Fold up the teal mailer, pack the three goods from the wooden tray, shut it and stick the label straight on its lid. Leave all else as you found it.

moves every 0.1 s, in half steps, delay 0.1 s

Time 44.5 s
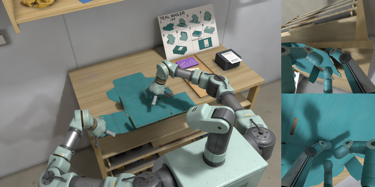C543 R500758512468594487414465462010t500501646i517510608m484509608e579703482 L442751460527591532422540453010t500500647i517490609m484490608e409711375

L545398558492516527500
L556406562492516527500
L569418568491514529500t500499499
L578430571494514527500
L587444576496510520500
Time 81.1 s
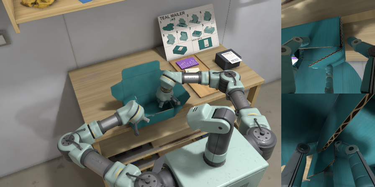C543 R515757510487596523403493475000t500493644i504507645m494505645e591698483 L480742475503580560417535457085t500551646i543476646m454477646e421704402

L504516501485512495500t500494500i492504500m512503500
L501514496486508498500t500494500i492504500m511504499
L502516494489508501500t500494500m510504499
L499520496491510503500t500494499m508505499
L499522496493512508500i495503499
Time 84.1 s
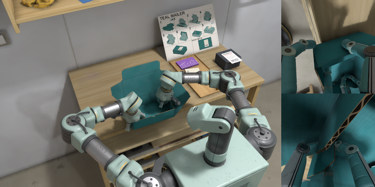C543 R515757510487596523404493475000t500493644i504507645m494505645e591698483 L473751474491593535434468568063t500541646i532481646m466480646e426684408

L500508500501490496500i495503499m508505499
L500506500502488494500t500496500i496503500m507505499
L501506498502486494500t500496500i496502500m507505499
L499506497502486494500t500496500i496502500
L499506497502486492500t500496500i496502499m506505499
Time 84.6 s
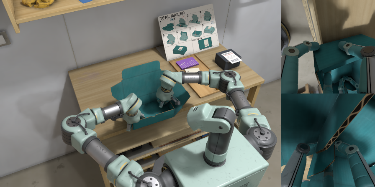C543 R515757510487596523404493475000t500493644i504507645m494505645e591698483 L473753474492593535428470563047t500533645i525485645m473483645e425686408

L499504497503486490500t500496500m506505499
L497504497504486489500t500496499i496503499m507505498
L493502496504486487500t500495499i495503499m508506498
L491502495504490489500t500495499i493503499m509506498
L491500495t500495499i493503498m509507497
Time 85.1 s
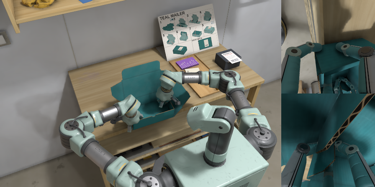C543 R515757510487596523404493475000t500493644i504507645m494505645e591698483 L472754473496593537421474556034t500526644i520489644m477486645e423689406

L491500495503496490500t500494499i493504498m510507496
L493500496506498487500t500494499i492504498m511507496
L495498496508498482500t500494499i493504498m512507496
L496498499509500478500t500494498i492504497m512508495
L496496499510500476500t500493498i492504496m512507494
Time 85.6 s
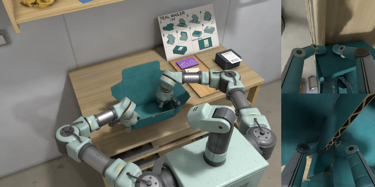C543 R515757510487596523404493475000t500493644i504508645m494505645e591698483 L471754473504591540418480554015t500518643i512494642m486492643e419693401

L496496499510500476500t500493498i491504496m512507494
L497496497509500478500t500494499i490504496m513508494e477522461
L496496499508500480500t500495499i490503496m515509493
L496496499507500483500t500495499i488503495m517510491
Lt500494498i487503494m519511489
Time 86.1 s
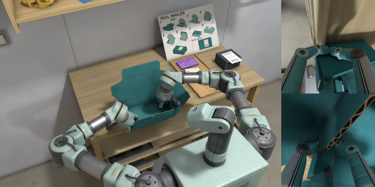C543 R515757510487596523403493475000t500493644i504508645m494505645e591698483 L471754473517588545416489553007t500510641i509500641m486493645e415698394

Lt500493497i485503493m521511487
Lt500492497i484504492m522512486
Lt500491495i483504490m524513484
Lt500490495i482505489m525514483
Lt500490494i481505488m525515482
Lt500489494i480505488m526515481
Lt500488493i479506487m527516480
L500496500498502506500i479506486m528517479
L497496503494504519500t500487492i478506485m529517478
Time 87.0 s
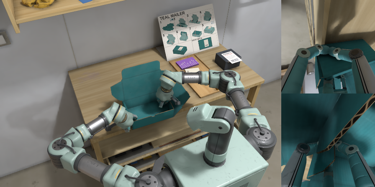C543 R515757510487596523403493475000t500493644i504508645m494505645e591698483 L471754473518587546416490553005t500508642i508501642m487492646e414698393

R503512499 L494496506490506532500i477507484m529518477
R503494499 L491496510486506539500t500486491i476507483m530518476
R503486499t500509495i488490492m514491491 L491498508487506536500t500485490i476509482m530518475
R503486499t500501500i499500500m501500500 L494498505490504524500i476509481m531518474
Rt500499500i501501500m499500500 Lt500484489i475510480
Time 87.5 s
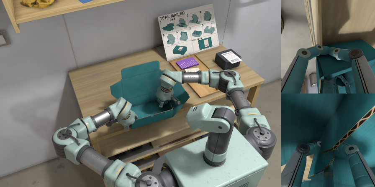C543 R515757510488597522403494475000t500493645i504507645m494505646e591698483 L469754474503592540420479556004t500508642i507500641m487493645e419692400

R501492496t500498499i502501499m498501499 Lt500483488m532518473
Rt500497499i503501499m497501499 Lt500482488i474510479
Rt500497499
Rt500497500
Rt500499500
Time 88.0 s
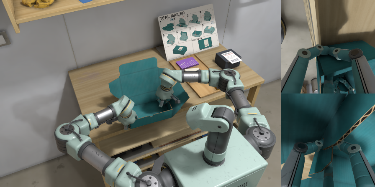C543 R515755510488597521404494475008t500488644i508510645m491507646e591697483 L468754474499593538422476558003t500508642i507501641m487494645e420690402

hold
hold
R504482495
R507456490
R510426482
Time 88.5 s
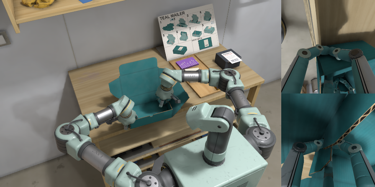C543 R515754510488597521404494474009t500488644i508510645m490507646e591696483 L468754474499593538422476558003t500508642i507501641m487494645e420690402

R513408479
R493402468497498503500t500501502i500495501m502497501
R457408457491494508500
R420420448488490513500t500501502m503497501
R394432444485490514500t500504501i497497501m505497500
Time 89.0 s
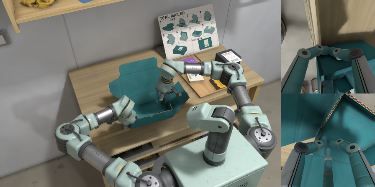C543 R511736503484597518404489472005t500488646i509506646m492505647e589686483 L469754474499593538422476558003t500508642i507501641m487494645e420690402

R378450447485490514500t500505500i497497500
R368470454488492511500t500506500i496497500m504498499
R361488463491492510500t500503499i496498498m504497498
R359498468491494508500t500505498i494497497m507496497
R363514476493494508500t500505497i493496496m507496496
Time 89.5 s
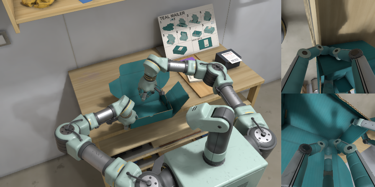C543 R487730495477597509407481469000t500492647i507504647m494504648e572684480 L469754474499593538422476558003t500508642i507501641m487494645e420690402

R373534490494496506500
R401542500496498505500m507496496
R440532504i494497497 Lm533518472
hold
R496504501501500503500
